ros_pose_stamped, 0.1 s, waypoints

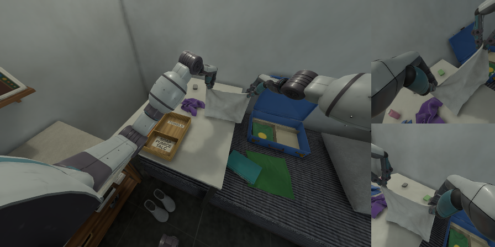R 859 -87 273, 18 38 -91, 95 18 26, 0, tips 21 49 154, 31 65 156, 6 62 153. L 859 139 271, 22 -15 -96, -94 25 -25, 0, tips 15 -50 153, 27 -58 153, 6 -65 156. Base. Head 22 49. Camera 173 30 690, 61 25 -75, 37 -93 0
right_pose: {position: {x: 0.8593, y: -0.0873, z: 0.2728}, orientation: {x: -0.604, y: -0.767, z: -0.210, w: 0.048}}
right_gripper: {position: 0.0000}
right_thumb: {thumb_x: 0.0214, thumb_y: 0.0491, thumb_z: 0.1537}
right_index: {index_x: 0.0311, index_y: 0.0650, index_z: 0.1557}
right_middle: {middle_x: 0.0062, middle_y: 0.0624, middle_z: 0.1530}
left_pose: {position: {x: 0.8588, y: 0.1389, z: 0.2713}, orientation: {x: -0.600, y: 0.789, z: -0.127, w: 0.041}}
left_gripper: {position: 0.0000}
left_thumb: {thumb_x: 0.0146, thumb_y: -0.0495, thumb_z: 0.1527}
left_index: {index_x: 0.0271, index_y: -0.0581, index_z: 0.1526}
left_middle: {middle_x: 0.0059, middle_y: -0.0648, middle_z: 0.1559}
base: {forward: 0.0000, left: 0.0000, turn_left: 0.000}
head: {pan: 0.383, tilt: 0.849}

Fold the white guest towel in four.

right_pose: {position: {x: 0.8489, y: -0.0872, z: 0.2614}, orientation: {x: -0.604, y: -0.767, z: -0.211, w: 0.050}}
right_thumb: {thumb_x: 0.0247, thumb_y: 0.0803, thumb_z: 0.1405}
right_index: {index_x: 0.0283, index_y: 0.0418, index_z: 0.1456}
right_middle: {middle_x: 0.0069, middle_y: 0.0551, middle_z: 0.1496}
left_pose: {position: {x: 0.8485, y: 0.1388, z: 0.2595}, orientation: {x: -0.603, y: 0.786, z: -0.128, w: 0.047}}
left_thumb: {thumb_x: 0.0246, thumb_y: -0.0792, thumb_z: 0.1406}
left_index: {index_x: 0.0282, index_y: -0.0436, index_z: 0.1458}
left_middle: {middle_x: 0.0065, middle_y: -0.0515, middle_z: 0.1490}
base: {forward: -0.0009, left: 0.0000, turn_left: 0.000}
head: {pan: 0.398, tilt: 0.835}
